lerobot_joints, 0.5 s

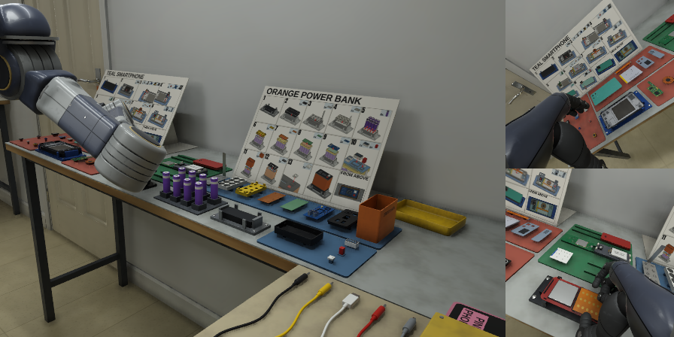R joints 77 63 -114 131 29 -56 75, 374 -116 33, 0 39 -92, 100 0 0, 27, tips 16 18 106, 16 76 108, 6 43 74, -10 40 66, -21 39 59. L joints -76 -66 146 125 92 -112 8, 267 392 236, 0 0 -100, -100 0 0, 96, tips 15 12 123, 21 -106 124, 4 -106 125, -13 -107 122, -28 -104 102. Torso joints 526. Base. Camera -256 -1059 385, 74 61 -29, 64 -76 3
{"right_j1.pos": 77.1, "right_j2.pos": 63.1, "right_j3.pos": -114.0, "right_j4.pos": 131.4, "right_j5.pos": 28.8, "right_j6.pos": -56.2, "right_j7.pos": 74.8, "right_grip.pos": 28, "right_thumb_x.pos": 15.9, "right_thumb_y.pos": 17.7, "right_thumb_z.pos": 106.3, "right_index_x.pos": 16.2, "right_index_y.pos": 76.4, "right_index_z.pos": 107.7, "right_middle_x.pos": 6.4, "right_middle_y.pos": 43.5, "right_middle_z.pos": 74.3, "right_ring_x.pos": -9.7, "right_ring_y.pos": 40.2, "right_ring_z.pos": 66.0, "right_little_x.pos": -20.9, "right_little_y.pos": 39.2, "right_little_z.pos": 59.2, "left_j1.pos": -75.6, "left_j2.pos": -66.4, "left_j3.pos": 145.8, "left_j4.pos": 125.1, "left_j5.pos": 92.5, "left_j6.pos": -112.0, "left_j7.pos": 8.3, "left_grip.pos": 100, "left_thumb_x.pos": 15.0, "left_thumb_y.pos": 12.0, "left_thumb_z.pos": 123.1, "left_index_x.pos": 21.1, "left_index_y.pos": -105.7, "left_index_z.pos": 124.2, "left_middle_x.pos": 4.0, "left_middle_y.pos": -106.2, "left_middle_z.pos": 125.3, "left_ring_x.pos": -12.6, "left_ring_y.pos": -106.9, "left_ring_z.pos": 121.5, "left_little_x.pos": -28.2, "left_little_y.pos": -104.4, "left_little_z.pos": 102.2, "t1.pos": 525.7, "forward.pos": 0.0, "left.pos": 0.0, "turn_left.pos": 0.0}

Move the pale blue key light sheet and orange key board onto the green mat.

{"right_j1.pos": 76.9, "right_j2.pos": 62.3, "right_j3.pos": -114.9, "right_j4.pos": 130.6, "right_j5.pos": 27.9, "right_j6.pos": -55.8, "right_j7.pos": 74.8, "right_grip.pos": 28, "right_thumb_x.pos": 15.8, "right_thumb_y.pos": 17.6, "right_thumb_z.pos": 106.2, "right_index_x.pos": 16.4, "right_index_y.pos": 76.3, "right_index_z.pos": 106.9, "right_middle_x.pos": 6.4, "right_middle_y.pos": 43.9, "right_middle_z.pos": 74.1, "right_ring_x.pos": -9.8, "right_ring_y.pos": 40.4, "right_ring_z.pos": 65.4, "right_little_x.pos": -21.5, "right_little_y.pos": 39.3, "right_little_z.pos": 58.7, "left_j1.pos": -75.6, "left_j2.pos": -66.4, "left_j3.pos": 145.8, "left_j4.pos": 125.1, "left_j5.pos": 92.5, "left_j6.pos": -111.9, "left_j7.pos": 8.3, "left_grip.pos": 100, "left_thumb_x.pos": 15.0, "left_thumb_y.pos": 12.0, "left_thumb_z.pos": 123.1, "left_index_x.pos": 21.1, "left_index_y.pos": -105.7, "left_index_z.pos": 124.2, "left_middle_x.pos": 4.0, "left_middle_y.pos": -106.2, "left_middle_z.pos": 125.3, "left_ring_x.pos": -12.5, "left_ring_y.pos": -106.9, "left_ring_z.pos": 121.5, "left_little_x.pos": -28.2, "left_little_y.pos": -104.4, "left_little_z.pos": 102.2, "t1.pos": 525.7, "forward.pos": 0.0, "left.pos": -0.2, "turn_left.pos": 0.0}
